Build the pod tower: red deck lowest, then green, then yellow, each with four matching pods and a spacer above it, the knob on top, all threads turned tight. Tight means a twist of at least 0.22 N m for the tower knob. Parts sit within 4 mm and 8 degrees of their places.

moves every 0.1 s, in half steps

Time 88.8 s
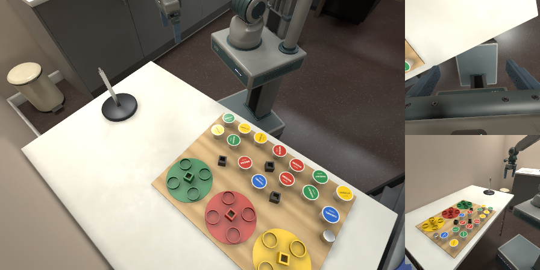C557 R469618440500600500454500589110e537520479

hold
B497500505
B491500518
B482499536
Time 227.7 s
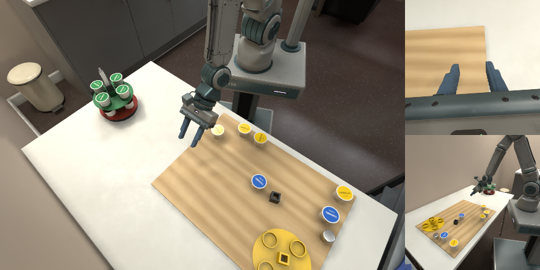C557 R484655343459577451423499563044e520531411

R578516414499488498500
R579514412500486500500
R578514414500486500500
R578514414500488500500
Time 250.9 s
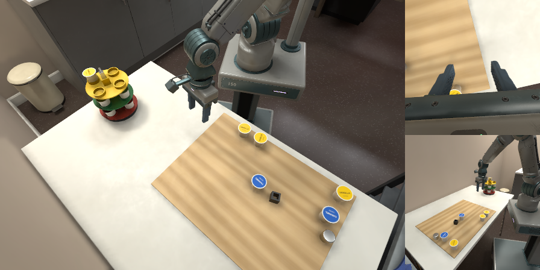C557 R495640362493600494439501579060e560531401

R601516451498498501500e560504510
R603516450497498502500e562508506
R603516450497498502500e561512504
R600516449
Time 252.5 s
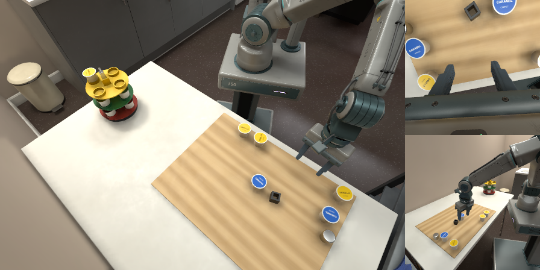C557 R577653320487599489435500576060e608553401

R600520449
R600522449497498502500
R597530452
R593540454498498501500e534564479
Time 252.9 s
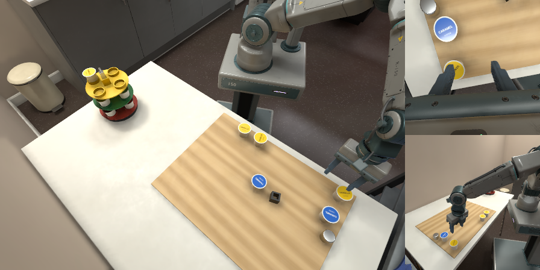C557 R595657311485598487434500575060e616564398

R572544463497498500500e527560479
R547546477
R522534489
hold
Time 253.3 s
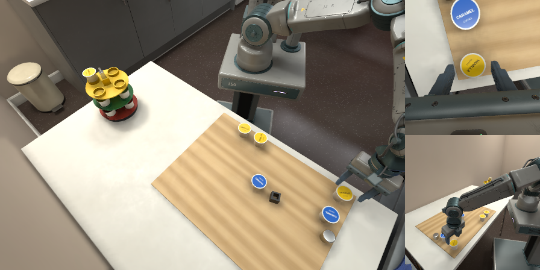C557 R606666305485598486433500574060e620574394

hold
R498500501
hold
R500506500
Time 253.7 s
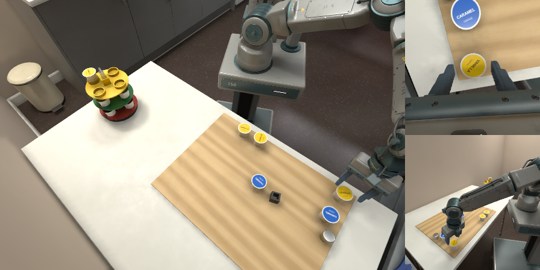C557 R606667305485598486433501574060e620574394

R500516500
R500528500
R498536501
R498536501500500500497
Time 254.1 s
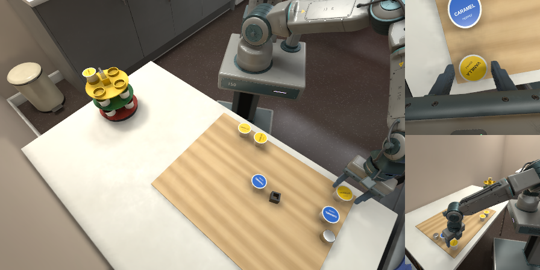C557 R606672305485598486433501574060e620577393

R498534501
R500524500500500500497
hold
R500502500500500500497
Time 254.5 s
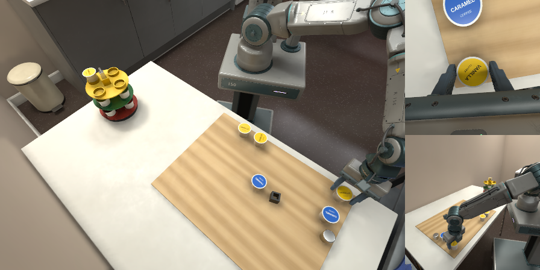C557 R606677305485598486433500574051e621579392

hold
R500500500500500500497
hold
R500498500500500500497
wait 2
R499498498
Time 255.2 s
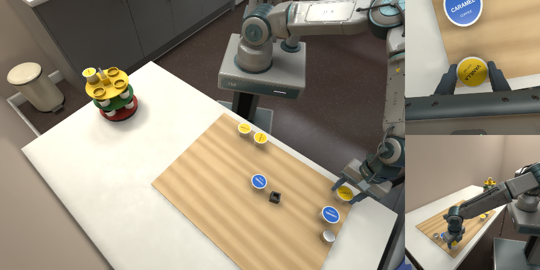C557 R606676305485598486433500574049e621579392

hold
hold
hold
R495480504
R487460510
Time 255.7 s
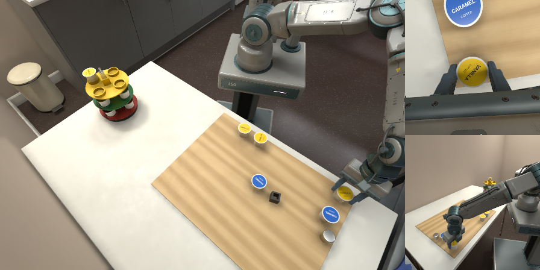C557 R606675305485598486433500574049e621578392

R464442522e492452526
R439438536e487440532
R421444548500502500500
R411456555
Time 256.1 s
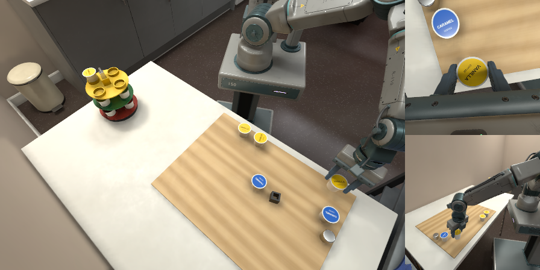C557 R595664312486598486433501575049e618567398

R405468557501502502500
R403476558501502502500
R404480558500504500500e463448518
R402480559500504500500
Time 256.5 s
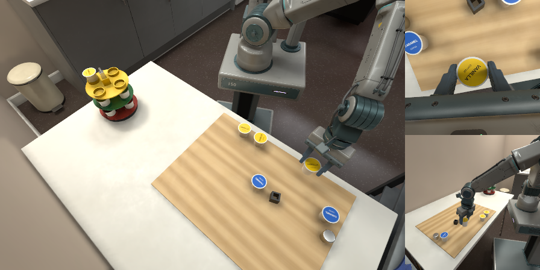C557 R576658324485598486435501576049e610554402

R403482561
R404482558501502502500
R402482557501504502500
R404480558e448458511
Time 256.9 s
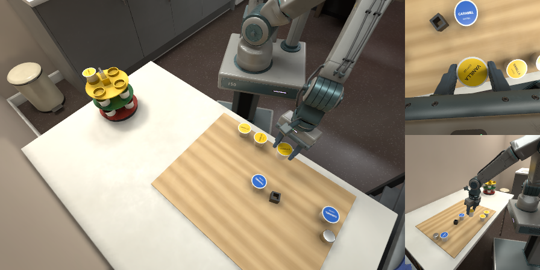C557 R559655335485598486436501577049e599544405

R402480559e447460513
R402482559500502500500
R404482558500504500500
R404482558
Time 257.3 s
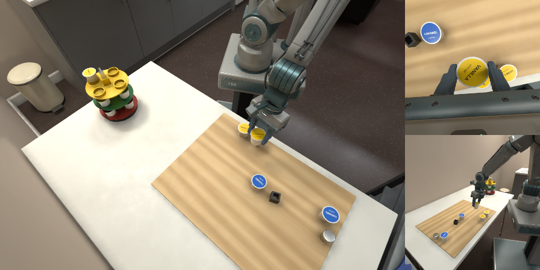C557 R537651348485598487437501578049e587535408

R404482558501502502500
R402482559501502502500
R402482559500504500500e442478514
R402482559e444480512
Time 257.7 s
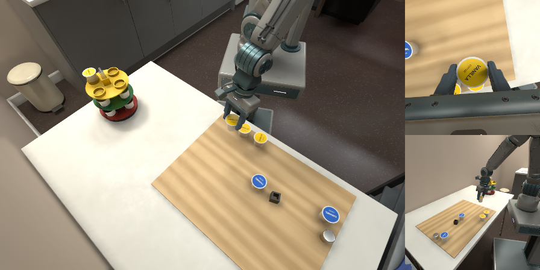C557 R517648361485598487439501579049e573529411

R404482558e443482511
R404482558501502502500e441484512
R404482558501504502500
R402480557
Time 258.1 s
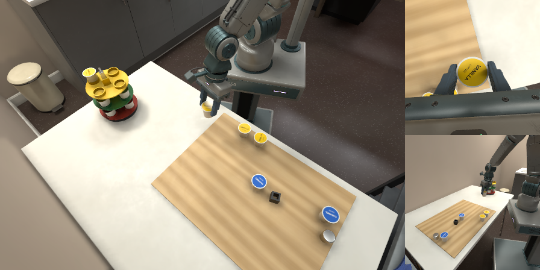C557 R498644373484598487440501580049e561526414

R402480557
R402482559500504500500
R404482558
R404482558
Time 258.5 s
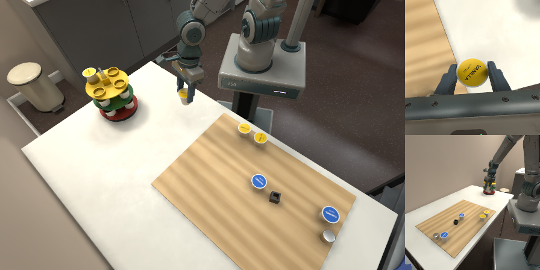C557 R478640385484598487442501581049e549524415

R404482558501502502500e453510481
R402482559
R404482558501504502500
R402482559
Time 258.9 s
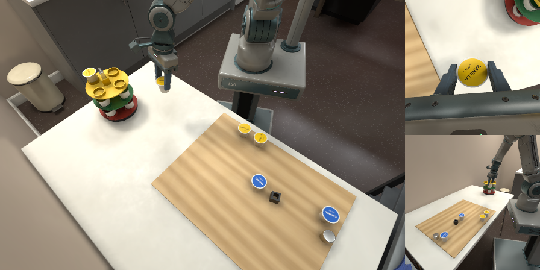C557 R459636396483598488443501582049e539527411

R402484559500502500500
R402484557500502500500e429526476
R401488555
R400492553501502502500
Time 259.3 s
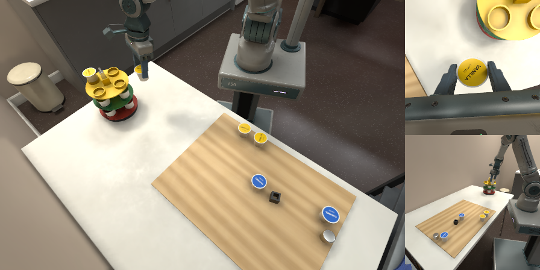C557 R439633408483598488444501583049e524532407

R397496553
R397498553500502500500
R399502549e410548498
R403506544498502501500e414550502
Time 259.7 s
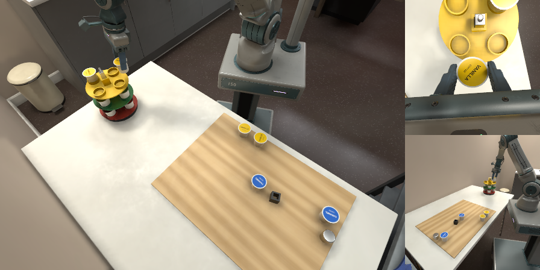C557 R421633418483598489445500583049e506540406

R421508535e432544506
R444506525
R471502512
hold
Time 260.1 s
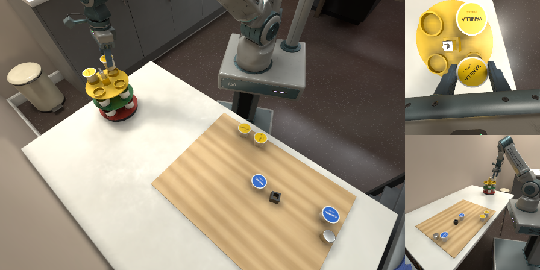C557 R406634424483598488445501584049e495547407

R500500500
hold
hold
hold
R501516502
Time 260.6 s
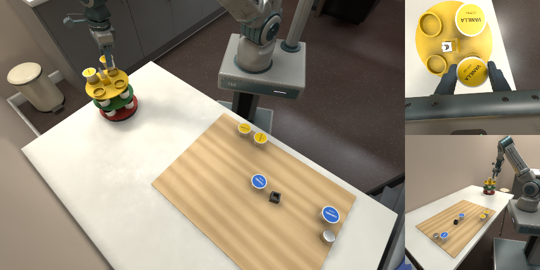C557 R405634424482598488445500584049e495547407

R501532502502500499500
R501538502
R502532499
R502518499
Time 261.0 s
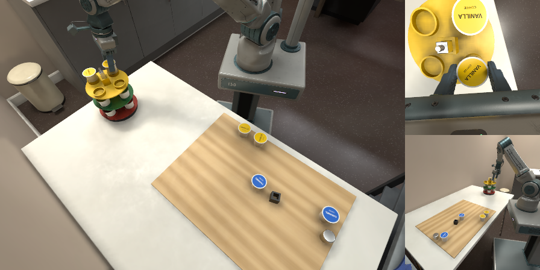C557 R406640425483598489445500584049e493549407

R500508500
R500500500
hold
R500500500500500500511
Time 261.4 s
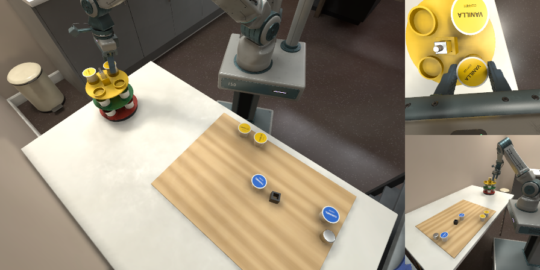C557 R406641424483598489445500584049e493549407

hold
hold
hold
R500496500
R500478500
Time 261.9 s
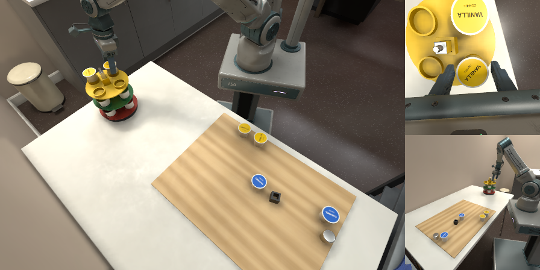C557 R406641424483598489445500584060e493549407

R506458501
R529442505
R556440508
R585460496499502498500e578444504
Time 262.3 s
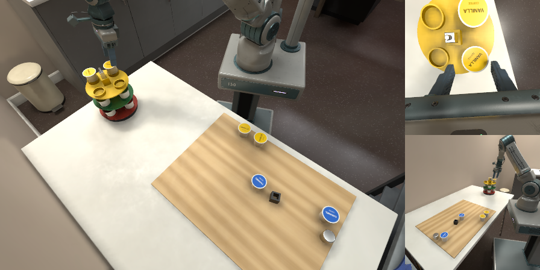C557 R411631425483598489445500584060e500543408

R601488481499504498500e587448499
R605512463500506500500e589456495
R603520450500508500500
R598524441502508499500
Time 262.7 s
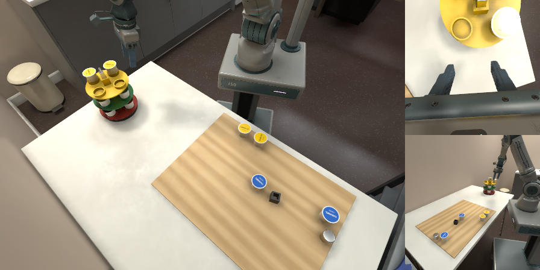C557 R432632419482598489449501586060e518533408

R593528437502508499500
R590530434500508500500
R590530434500510500500e567486492
R589530432499510498500e563492487
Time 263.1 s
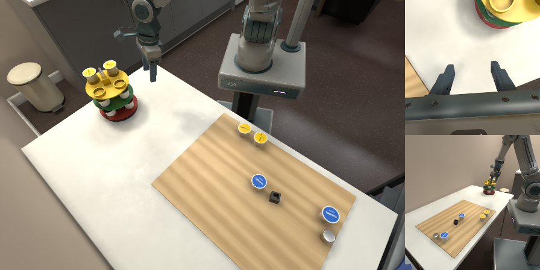C557 R450638406482598490454500589060e533529408

R588530431499510498500
R589530432500508500500
R589528432500508500500
R589528432500508500500
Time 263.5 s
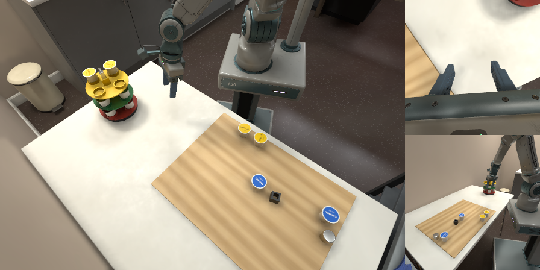C557 R466643393481598491459500591060e545528406

R590530434500510500500
R593530437500510500500e567516472
R594530439499510498503e569518472
R595530443499508498500
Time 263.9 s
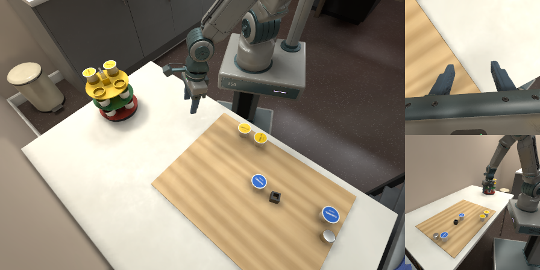C557 R485649380481598493466500594060e559531401

R599530448500508500500
R603530454500508500500
R604530459500510500500
R605530466499510498500
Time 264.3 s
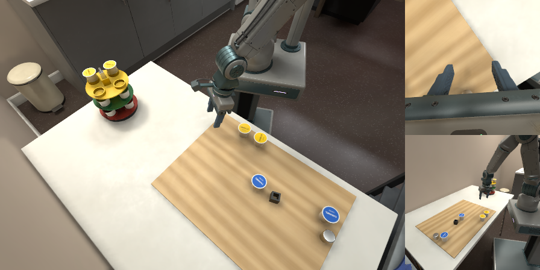C557 R507656369480598494473500596063e574535398

R607530469499510498500e586530505
R611528474500508500500
R610528477500508500500
R608528481500508500500
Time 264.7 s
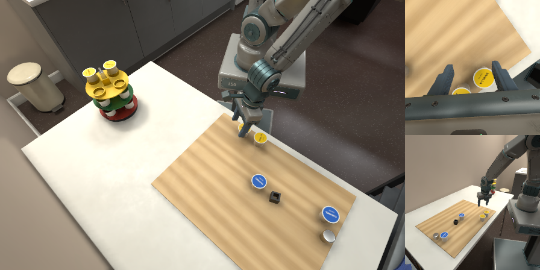C557 R529662363480598496479500598063e593542401

R602528483499508498500
R585522486500506500500
R560516490499504498500
R531508494500502497500
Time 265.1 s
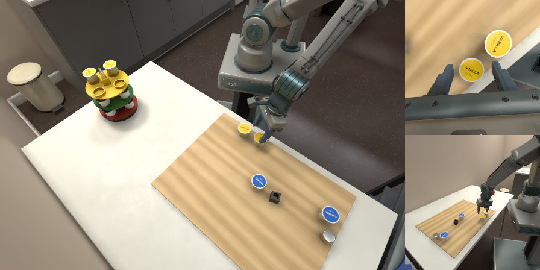C557 R546666360479598496484500599063e605548405

hold
hold
R500500500500500500500
R500500500
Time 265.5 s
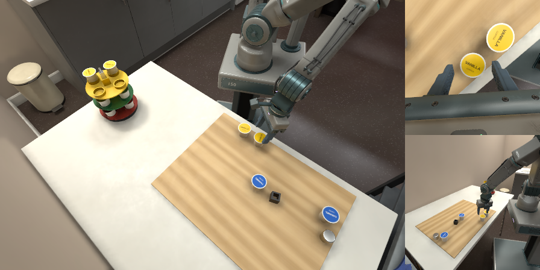C557 R548667360480598497484500599063e606548405

hold
hold
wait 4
R497512500e506510491
R498524501e503514480
